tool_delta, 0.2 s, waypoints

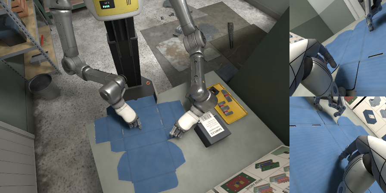R -90 750 289, 1 100 -2, 71 -2 -71, 70, tips 9 -10 132, 16 105 136, 7 47 80, -11 44 71. L 135 752 226, -25 94 -23, 68 34 64, 30, tips 14 -18 122, 16 -83 124, 7 -47 80, -11 -44 71. Base. Camera 766, -3 86 51, 100 3 0

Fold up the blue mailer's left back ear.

R500499506501500500485t501504501i501493501m500500500r500500500 L502495496501500500501t500500501i500500499m500500499r500500500 B500500500
